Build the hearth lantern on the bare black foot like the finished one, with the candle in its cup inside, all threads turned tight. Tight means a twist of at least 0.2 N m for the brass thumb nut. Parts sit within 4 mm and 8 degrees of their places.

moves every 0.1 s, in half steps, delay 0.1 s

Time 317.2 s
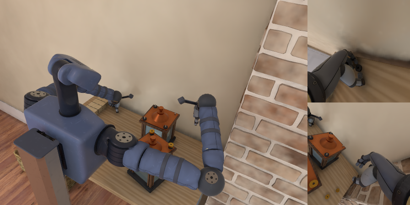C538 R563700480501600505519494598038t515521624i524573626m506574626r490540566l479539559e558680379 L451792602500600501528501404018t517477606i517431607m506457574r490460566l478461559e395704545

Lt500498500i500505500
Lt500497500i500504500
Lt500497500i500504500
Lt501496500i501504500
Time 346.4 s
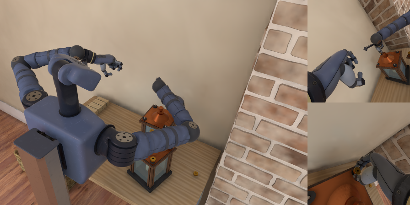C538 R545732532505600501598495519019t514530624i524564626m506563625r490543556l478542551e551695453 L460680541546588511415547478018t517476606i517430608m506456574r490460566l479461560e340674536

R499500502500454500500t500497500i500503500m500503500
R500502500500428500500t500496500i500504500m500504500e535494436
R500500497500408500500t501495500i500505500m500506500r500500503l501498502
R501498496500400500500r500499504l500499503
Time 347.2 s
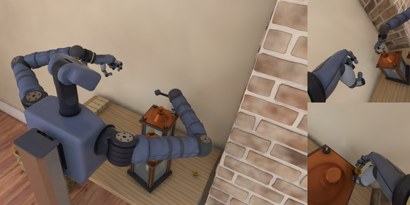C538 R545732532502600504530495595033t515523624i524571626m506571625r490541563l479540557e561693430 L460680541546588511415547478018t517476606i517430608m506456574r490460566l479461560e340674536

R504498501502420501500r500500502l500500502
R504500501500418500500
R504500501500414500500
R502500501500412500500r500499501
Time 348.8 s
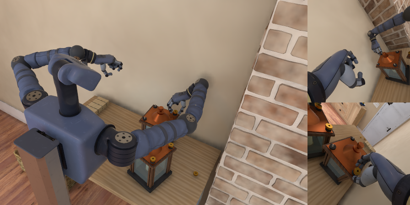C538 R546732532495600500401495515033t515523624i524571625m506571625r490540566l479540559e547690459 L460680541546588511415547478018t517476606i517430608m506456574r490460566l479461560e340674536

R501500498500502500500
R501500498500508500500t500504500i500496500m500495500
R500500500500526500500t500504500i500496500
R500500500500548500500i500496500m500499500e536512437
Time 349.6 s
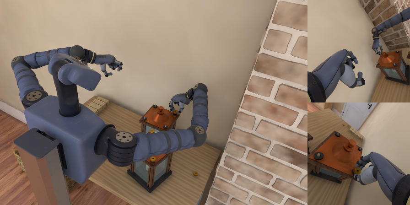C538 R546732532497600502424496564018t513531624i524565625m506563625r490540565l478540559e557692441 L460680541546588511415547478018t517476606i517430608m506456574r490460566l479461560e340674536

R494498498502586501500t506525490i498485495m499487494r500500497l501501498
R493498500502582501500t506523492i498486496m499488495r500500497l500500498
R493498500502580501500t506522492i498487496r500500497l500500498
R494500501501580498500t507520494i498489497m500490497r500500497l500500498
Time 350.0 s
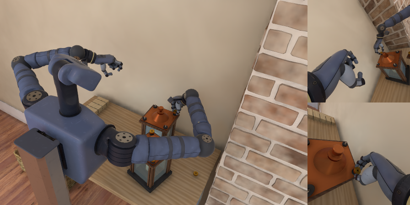C538 R546732531499600505487495599016t513532624i524564625m506562625r490540561l479540555e562689427 L460680541546588511415547478018t517476606i517430608m506456574r490460566l479461560e340674536

R494500501501582498500t507517495i498491497m500492497l500501498
R493500502500588500500t506514496i498492498m500493498r500501498l500501498
R493500502498596499500t505512497i499493498m500494498l500501498
R495500504498602499500t505510497i499493498m500495498r500501498
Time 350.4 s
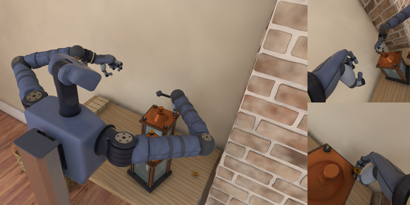C538 R546732531502600505540495591017t514531624i523565625m506563625r490540558l479541553e561689430 L460680541546588511415547478018t517476606i517430608m506456574r490460566l479461560e340674536

R495500506498604499500r499501499
R495500506498594499500t504510497l500501499
R496500505500576497500t504512497r499502499e463504570
R496500505500548497500t505516495i499491497m500493497
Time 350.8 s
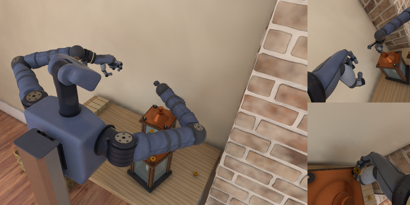C538 R546732531504600502591495540018t514530624i523565625m506562625r490541557l478542551e555691447 L460680541546588511415547478018t517476606i517430608m506456574r490460566l479461560e340674536

R498498503498522499500t505518494i499490497
R498498503m500492497
hold
Rt505517495
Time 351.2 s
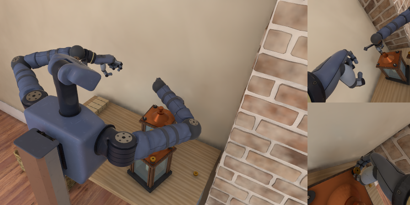C538 R545732531505600501598495519017t514531624i524564625m506562625r490543556l478542551e551691453 L460680541546588511415547478018t517476606i517430608m506456574r490460566l479461560e340674536

Rt502508498i499495499m500496499
R499498504500498500500t500499500i500501500m500501500
R498500503500482500500t500498500i500502500m500502500
R498500503498458499500t501497500i500503500m500503500
R499500502498432499500t501497500i500503500m500503500e530488445
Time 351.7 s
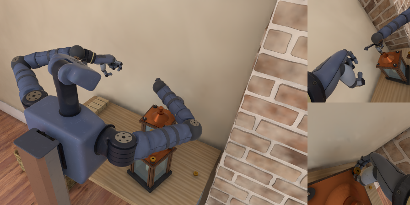C538 R545732532505600502596495528022t514529624i524567625m506565625r490543556l478542551e552691451 L459680541546588511415547478018t517476606i517430608m506456574r490460566l479461560e340674536

R500500500500412500500t501495500i500504500m500505500r500499502l500499502
R501498496499402502500m500505499r500499504
R502498497500398500500t500497500m500504500r501497505l501498505
R504500498502402501500m500501500r500499506l501497504
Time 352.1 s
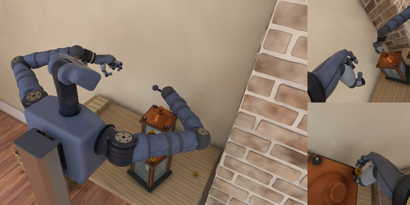C538 R545732532503600503558496581031t515524624i524571625m506570625r490542559l478541553e559690437 L459680541546588511415547478018t517476606i517430608m506456574r490460566l479461560e340674536

R506500499502410501500r500500504l501498505e513484455
R504500501500416500500r500500504l500499504
R504498501500420500500r500500502
R503500502502422501500r500500502
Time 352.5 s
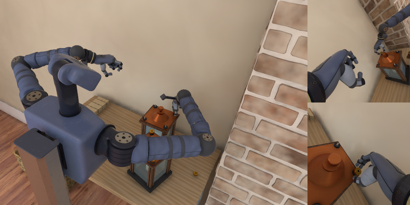C538 R546732532500600504487496599032t515523624i524571625m506571625r490540565l478539559e562688427 L459680541546588511415547478018t517476606i517430608m506456574r490460566l479461560e340674536

R503500502502418501500r500500501
R502500501500414500500e486506549
R502500501500410500500
R500498503501404498500l501500500
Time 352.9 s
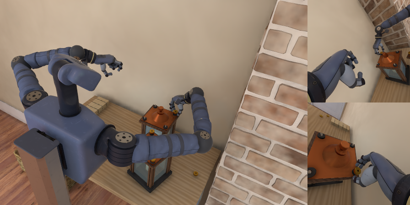C538 R546732532497600503438495578032t515523624i524571625m506571625r490540566l478539559e560690433 L460680541546588511415547478018t517476606i517430608m506456574r490460566l479461560e340674536

R499500502500404500500
R499498502500416500500
R499498502500438500500
R498500499500468497500
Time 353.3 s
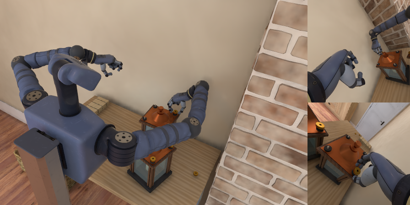C538 R546732532494600502403494524032t515523624i524571625m506571625r490540566l479539559e551690453 L460680541546588511415547478018t517476606i517430608m506456574r490460566l479461560e340674536

hold
R502498497
hold
hold
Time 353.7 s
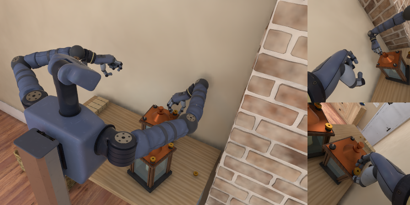C538 R546732532495600501401495516032t515523624i524571625m506571625r490540566l479539559e548689458 L460680541546588511415547478018t517476606i517430608m506456574r490460566l479461560e340674536

hold
R499502502
R502502501
hold
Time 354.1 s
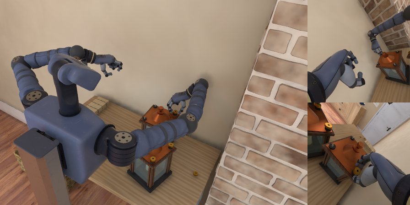C538 R546732532495600501401495516032t515523624i524571625m506571625r490540566l479539559e548689459 L459680541546588511415547478018t517476606i517430608m506456574r490460566l479461560e340674536

hold
hold
Rt500504500i500495500m500495500
R498500499500502500500
Rt500504500i500495500m500495500
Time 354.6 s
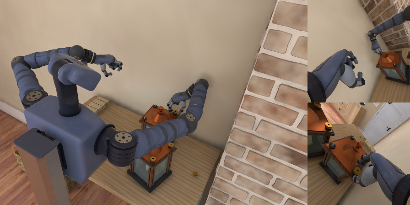C538 R546732532495600501401495516026t515526624i524567625m506567625r490540566l479539559e548689459 L459680541546588511415547478018t517476606i517430608m506456574r490460566l479461560e340674536

R501500498500506500500t500503500i500495500m500495500
R500500500500526500500t500503500e523498465
R500500500500548500500t500504500i500499500m500499500
R502500497500574500500t501508498i499496498m500497498
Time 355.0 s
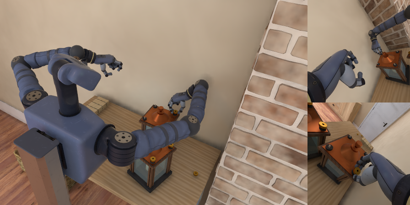C538 R546732532496600501406496535021t514528624i525564626m506563626r490540566l479539559e552689452 L459680541546588511415547478018t517476606i517430608m506456574r490460566l479461560e340674536

R501500496502592501500t503522492i498488496m500490495r500500498l500501498
R498500496502596501500t505531487i497482494m499485493r500500497l501500497
R497498498502592501500t505527489i497483494m499487494
R497498498502586501500t506526490m499487494r500500497l501500497e520474440
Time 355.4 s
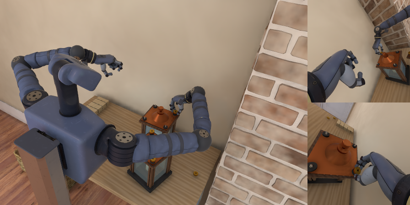C538 R546733532498600503443496582016t513532623i525564625m506562624r490540563l479539557e559691436 L460680541546588511415547478018t517476606i517430608m506456574r490460566l479461560e340674536

R496498499502580501500t506524491i497485495m500488495r500500497
R496498499500576500500t506521493i497486496m500490496l500500498e505488479
R496498499500576500500t507518494i498489497m500491497r500500497l500500498
R496498499500580500500t507515495i498490497m500493497l500500498
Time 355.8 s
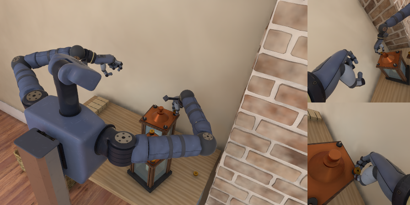C538 R546733532499600505499495600017t512531623i524563626m506562625r490540560l479539555e562687427 L460680541546588511415547478018t517476606i517430608m506456574r490460566l479461560e340674536

R494498501498584499500t506511497i498492497m500495498r500501497l500501498
R493498502498594499500t505509498i498493498
R493498502500602497500i498492497l500501499
R495498504500604497500t505512497i498490497m500494498r500501499l500501499e469498586
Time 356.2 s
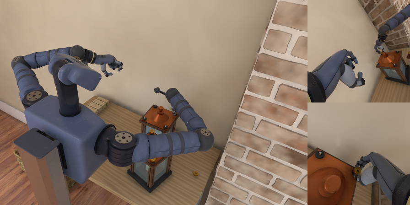C538 R546733531502600504561496579018t514530624i524564626m506562625r490541558l479540552e561687433 L460680541546588511415547478018t517476606i517430608m506456574r490460566l479461560e340674536

R495498504498596499500t505514496m500493498
R495498504498580499500t506516495i499489497m500493497r499501499l500501499
R495498504500556497500r499501499
R495498504500526497500
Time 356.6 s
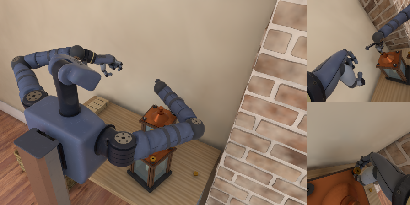C538 R546733531505600502597495522017t514530624i524564625m506562625r490542556l478541551e553688451 L460680541546588511415547478018t517476606i517430608m506456574r490460566l479461560e340674536

Rt506515496i498490497r500501499
Rt506514496
R496498505497500500500m499494498
hold
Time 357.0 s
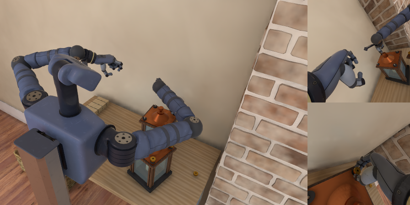C538 R546733531505600502598495519017t514530624i524564626m506562625r490543556l478542551e552688452 L460680541546588511415547478018t517476606i517430608m506456574r490460566l479461560e340674536

hold
Rt503507498i499494498m500497498
R498498503498494499500t500501500i500499500m501500500
R498498503498472499500t500499500i500501500m501501500
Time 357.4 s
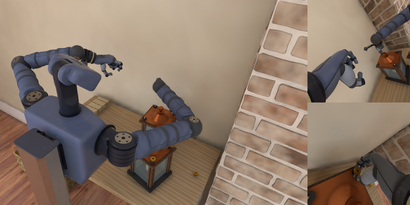C538 R546733532505600501598495520018t514530624i524564626m506562625r490543556l478542551e552688453 L460680541546588511415547478018t517476606i517430608m506456574r490460566l479461560e340674536

R498498503500448500500t500497500i500502500m500503500e525492456
R499498502500424500500t501496500i500504500m500503500
R498498499500406500500t501494500i500506500m500506500r500499502l500499501
R500500497500398500500t501496501i500504500m500506500r500499504l500499504e532496417
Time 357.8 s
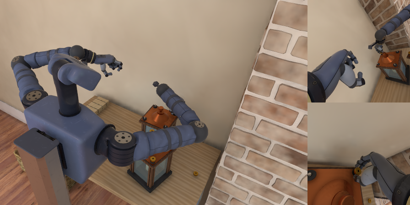C538 R545732532504600503580495560026t514526624i524568626m506567625r490543556l478542551e556687444 L459680541546588511415547478018t517476606i517430608m506456574r490460566l479461560e340674536

R502500497500398500500l500499503
R504498498502408501500m500501500r500499506l501499505e516488445
R504498501502416501500
R506498502503422500500r500500503l500500503
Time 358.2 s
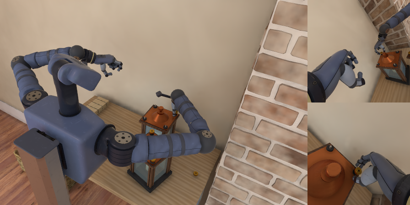C538 R545732532501600504512495599033t515523625i524571626m506571625r490541563l479540556e562685428 L460680541546588511415547478018t517476606i517430608m506456574r490460566l479461560e340674536

R503500502500424500500r500500502l500500502
R504500501500424500500r500500502l500500502
R502500501500420500500
R502502501500416500500e482534551
